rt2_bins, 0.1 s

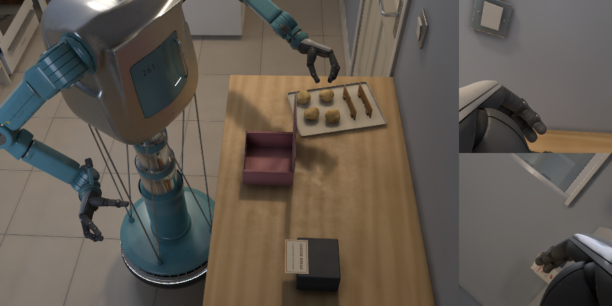R 223 -376 137, 98 12 15, 11 -99 8, 96, tips 15 -12 123, 21 106 124, 4 106 125. L 475 338 221, 54 -68 -49, -81 -58 -8, 24, tips 15 -27 125, 21 -65 126, 4 -66 125. Base. Camera 987 -801 1309, -41 51 -76, 82 57 -5

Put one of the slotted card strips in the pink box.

0 128 128 128 128 128 128 0 128 128 128 128 128 128 128 128 128 131 143 118 137 135 131 212 128 128 128 128 128 128 128 128 128 128 128 128
